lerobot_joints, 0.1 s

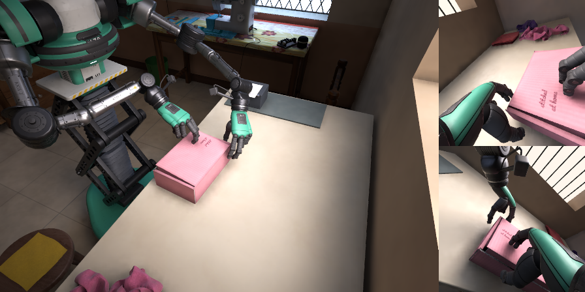R joints 52 27 -77 111 8 -85 78, 463 0 94, 16 0 -99, 99 0 16, 57, tips 15 12 124, 24 84 126, 7 84 125, -10 40 63, -21 40 57. L joints 63 23 -68 53 93 -51 -24, 597 67 54, -21 -22 -95, -73 69 0, 65, tips 15 -6 124, 24 -87 126, 7 -87 125, -10 -40 66, -22 -39 60. Torso joints 313. Base. Camera 943 -560 697, -39 64 -66, 85 52 0
{"right_j1.pos": 52.0, "right_j2.pos": 27.4, "right_j3.pos": -77.3, "right_j4.pos": 110.9, "right_j5.pos": 8.2, "right_j6.pos": -84.8, "right_j7.pos": 77.6, "right_grip.pos": 59, "right_thumb_x.pos": 14.8, "right_thumb_y.pos": 12.1, "right_thumb_z.pos": 124.1, "right_index_x.pos": 23.6, "right_index_y.pos": 84.3, "right_index_z.pos": 125.6, "right_middle_x.pos": 6.8, "right_middle_y.pos": 84.0, "right_middle_z.pos": 125.0, "right_ring_x.pos": -9.7, "right_ring_y.pos": 40.4, "right_ring_z.pos": 62.8, "right_little_x.pos": -21.2, "right_little_y.pos": 39.7, "right_little_z.pos": 56.7, "left_j1.pos": 62.9, "left_j2.pos": 23.4, "left_j3.pos": -67.6, "left_j4.pos": 53.2, "left_j5.pos": 93.4, "left_j6.pos": -51.5, "left_j7.pos": -24.2, "left_grip.pos": 68, "left_thumb_x.pos": 15.0, "left_thumb_y.pos": -6.5, "left_thumb_z.pos": 124.4, "left_index_x.pos": 24.0, "left_index_y.pos": -86.6, "left_index_z.pos": 125.5, "left_middle_x.pos": 6.8, "left_middle_y.pos": -86.9, "left_middle_z.pos": 125.5, "left_ring_x.pos": -10.1, "left_ring_y.pos": -39.8, "left_ring_z.pos": 66.0, "left_little_x.pos": -21.7, "left_little_y.pos": -39.2, "left_little_z.pos": 59.7, "t1.pos": 313.0, "forward.pos": 0.0, "left.pos": 0.0, "turn_left.pos": 0.0}

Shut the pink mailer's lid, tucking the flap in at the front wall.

{"right_j1.pos": 52.0, "right_j2.pos": 25.9, "right_j3.pos": -75.1, "right_j4.pos": 107.2, "right_j5.pos": 15.7, "right_j6.pos": -85.1, "right_j7.pos": 74.3, "right_grip.pos": 69, "right_thumb_x.pos": 14.9, "right_thumb_y.pos": 8.0, "right_thumb_z.pos": 124.4, "right_index_x.pos": 23.2, "right_index_y.pos": 88.4, "right_index_z.pos": 125.0, "right_middle_x.pos": 5.9, "right_middle_y.pos": 89.4, "right_middle_z.pos": 124.9, "right_ring_x.pos": -9.8, "right_ring_y.pos": 40.4, "right_ring_z.pos": 64.7, "right_little_x.pos": -21.1, "right_little_y.pos": 39.7, "right_little_z.pos": 58.7, "left_j1.pos": 62.9, "left_j2.pos": 23.3, "left_j3.pos": -67.5, "left_j4.pos": 53.0, "left_j5.pos": 93.5, "left_j6.pos": -51.5, "left_j7.pos": -24.3, "left_grip.pos": 68, "left_thumb_x.pos": 15.1, "left_thumb_y.pos": -6.7, "left_thumb_z.pos": 124.3, "left_index_x.pos": 23.9, "left_index_y.pos": -86.0, "left_index_z.pos": 125.5, "left_middle_x.pos": 6.8, "left_middle_y.pos": -87.1, "left_middle_z.pos": 125.5, "left_ring_x.pos": -10.2, "left_ring_y.pos": -39.8, "left_ring_z.pos": 66.1, "left_little_x.pos": -21.6, "left_little_y.pos": -39.6, "left_little_z.pos": 58.9, "t1.pos": 312.9, "forward.pos": 0.0, "left.pos": -0.2, "turn_left.pos": 0.0}
